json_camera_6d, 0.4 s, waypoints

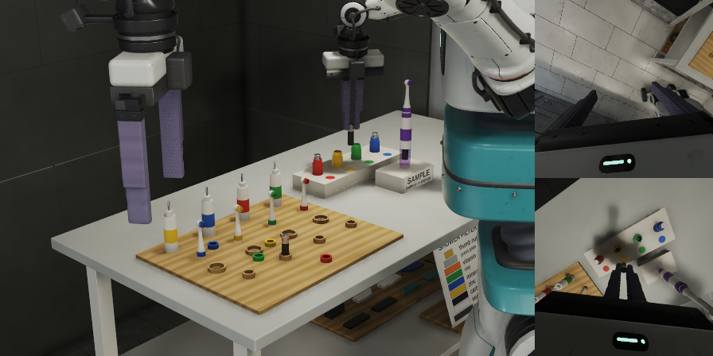R 191 -125 2033, 1 91 42, 99 -7 13, 13. L -127 12 1027, 2 93 36, 17 -36 92, 128. Base. Camera 769, -2 -93 -36
{"right": {"position": [0.191, -0.125, 2.033], "rotation": [-0.149, -0.412, 0.899, 0.989, -0.070, 0.132], "gripper": 0.013}, "left": {"position": [-0.127, 0.012, 1.027], "rotation": [-0.986, -0.039, 0.163, 0.166, -0.358, 0.919], "gripper": 0.128}, "base": [0.000, 0.000, 0.000]}

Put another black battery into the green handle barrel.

{"right": {"position": [0.210, -0.149, 2.103], "rotation": [-0.172, -0.414, 0.894, 0.985, -0.081, 0.152], "gripper": 0.000}, "left": {"position": [-0.126, 0.012, 1.027], "rotation": [-0.986, -0.039, 0.163, 0.166, -0.358, 0.919], "gripper": 0.128}, "base": [0.000, 0.000, 0.000]}
